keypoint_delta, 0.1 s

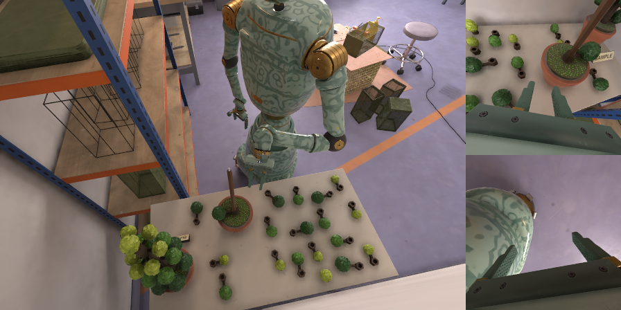R -8 1293 1145, 1 100 -1, -64 1 77, 110. L 49 876 429, -19 68 -70, -96 1 27, 35. Base. Camera 1715, -4 83 55, 100 5 0

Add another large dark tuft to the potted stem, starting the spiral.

R500500500 L501515524526500487529500504 B500500500
